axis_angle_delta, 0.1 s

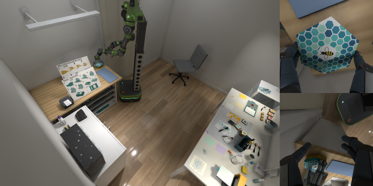R 368 -104 961, 14 10 -98, -88 46 -8, 80, tips 0 -50 145, 12 48 147, -12 48 146. L 552 50 908, 1 -1 -100, 95 31 1, 126, tips 0 79 143, 12 -75 145, -12 -75 145. Base. Camera 256 1865 2278, -17 -63 -76, -99 14 10

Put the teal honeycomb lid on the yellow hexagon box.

right position: 0.0 0.0 0.0; rotation: -0.16 -0.99 0.02 0.1; gripper: 8.0; thumb: 0.0 0.0 0.0; index: 0.0 0.0 0.0; middle: 0.0 0.0 0.0
left position: 0.0 0.0 0.9; thumb: 0.0 0.3 -0.1; index: 0.0 -0.3 0.0; middle: 0.0 -0.4 -0.2
base: 0.0 0.0 0.0
